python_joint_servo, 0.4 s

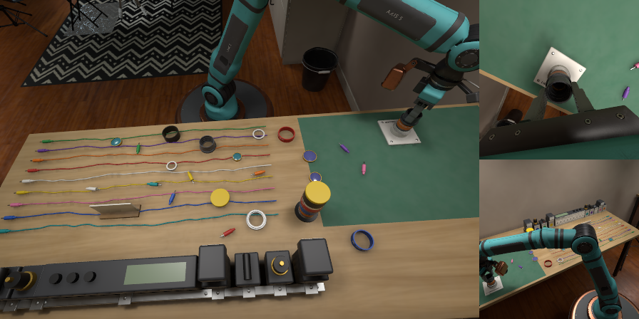R joints -61 19 86 0 75 -167, 445 684 858, 0 0 -100, 74 -67 0, 46. Base. Camera 961 160 1432, -52 -5 -85, -2 100 -5
arm.servo_j([-1.059, 0.338, 1.498, 0.001, 1.301, -2.914])
arm.gripper.move(0.046)
base.move(0.000, 0.000, 0.000)

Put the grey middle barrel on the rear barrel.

arm.servo_j([-1.060, 0.341, 1.499, 0.000, 1.302, -2.006])
arm.gripper.move(0.037)
